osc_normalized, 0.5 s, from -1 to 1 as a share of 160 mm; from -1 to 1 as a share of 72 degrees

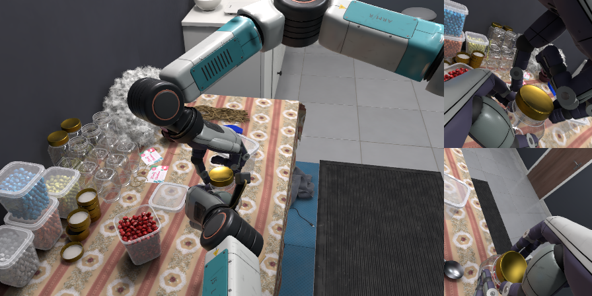R 491 -129 216, -4 7 -100, -81 -58 -1, 43, tips 15 16 122, 24 74 123, 6 75 123, -8 29 64, -17 31 56. L 493 -121 170, -22 -83 -51, -98 20 8, 43, tips 16 -15 123, 20 -72 123, 4 -74 123, -12 -73 119, -28 -68 108. Camera 347 429 730, 19 -76 -62, -98 -20 -5

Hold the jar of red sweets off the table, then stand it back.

[-0.005, 0.005, -0.039, 0.000, 0.052, 0.000, 0.39, 0.000, 0.000, 0.000, 0.000, 0.000, 0.000, 0.000, 0.000, 0.000, 0.000, 0.000, 0.000, 0.000, 0.000, 0.000, 0.000, 0.000, 0.000, 0.000, 0.000, 0.000, 0.39, 0.000, 0.000, 0.000, 0.000, 0.000, 0.000, 0.000, 0.000, 0.000, 0.000, 0.000, 0.000, 0.000, 0.000, 0.000]
